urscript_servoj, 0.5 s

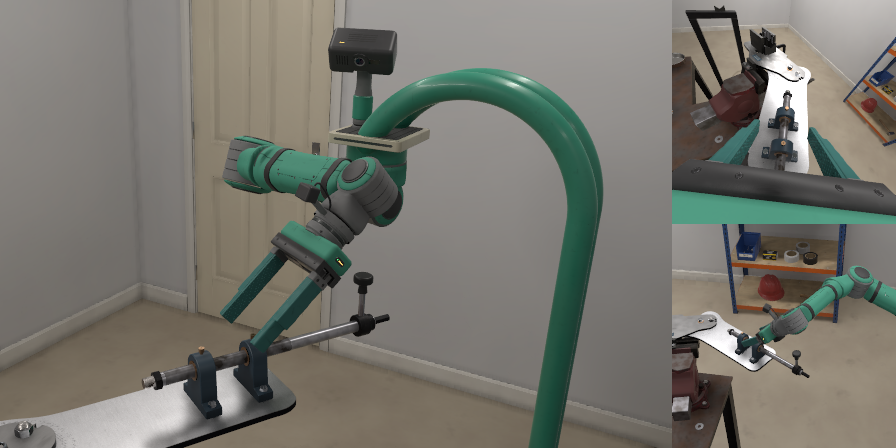R joints -70 109 -86 84 -119 98 89, -65 768 1255, 37 64 -67, 87 -50 0, 89. Camera -532 1476 1694, 40 -86 -31, -90 -44 5
servoj([-1.2159, 1.9098, -1.5030, 1.4650, -2.0797, 1.7055, 1.5591])
rq_move(78)

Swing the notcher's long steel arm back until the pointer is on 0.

servoj([-1.2121, 1.8981, -1.5108, 1.4773, -2.0884, 1.6978, 1.5703])
